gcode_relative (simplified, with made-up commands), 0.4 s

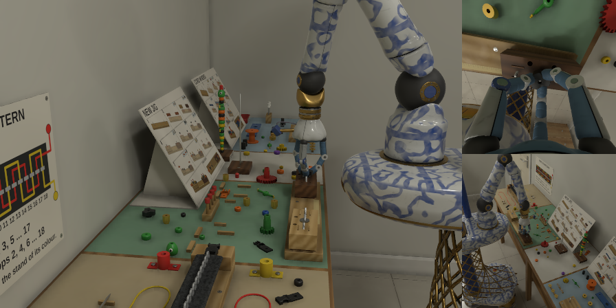R 313 -105 78, -1 1 -100, -34 -94 0, 13, tips 0 -14 145, 17 3 146, -7 10 145. Base. Camera 316 1234 503, 15 -95 -27, -99 -16 -1

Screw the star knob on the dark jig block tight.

G91 G1 X-0.5 Y0.3 Z0.1 A-0.2 B-0.1 C-40.0 S22.5
M100 (thumb) 0.0 0.0 -1.0
M100 (index) -0.8 1.7 -1.0
M100 (middle) -1.3 -2.1 -0.9
